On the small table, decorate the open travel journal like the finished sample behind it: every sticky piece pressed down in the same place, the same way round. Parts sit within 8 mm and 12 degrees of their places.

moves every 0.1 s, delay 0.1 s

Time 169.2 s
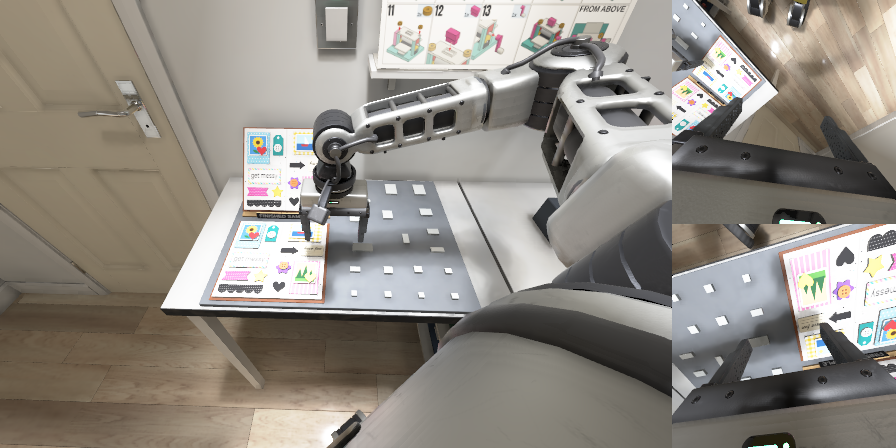C546 R503597336500600500400500504095e574525332 L429516286500600500418500443110e406473219 E465546

R544496502
R542496501500500499508
R538496501
R535497501
R530499501
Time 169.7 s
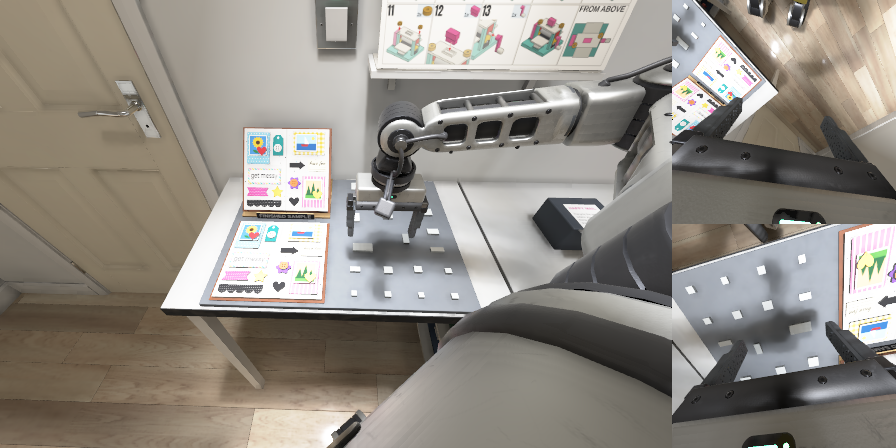C546 R526595337500600500400500504110e595527319 L429516286500600500418500443110e406473219 E465546

R525500501
R514500501
R505500500
hold
R500500500
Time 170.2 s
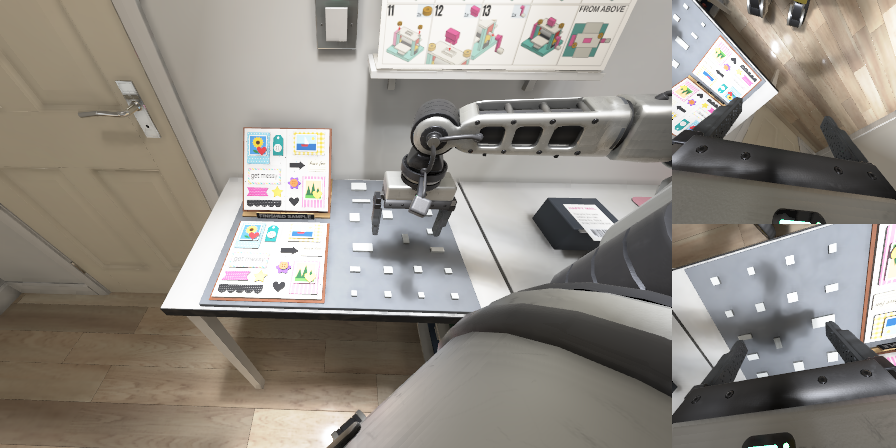C546 R537594337500600500400500504110e603528311 L429516286500600500418500443110e406473219 E465546

hold
hold
hold
hold
hold
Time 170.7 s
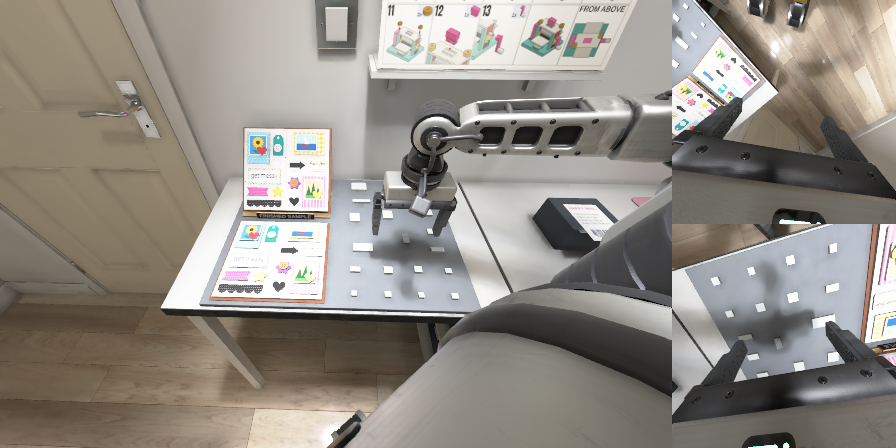C546 R537594337500600500400500504110e603528311 L429516286500600500418500443110e406473219 E465546

hold
hold
hold
hold
hold
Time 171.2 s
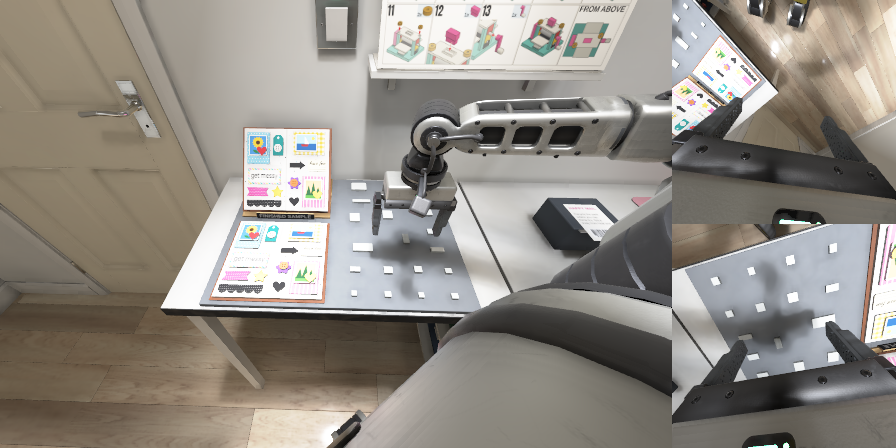C546 R537594337500600500400500504110e603528311 L429516286500600500418500443110e406473219 E465546

done
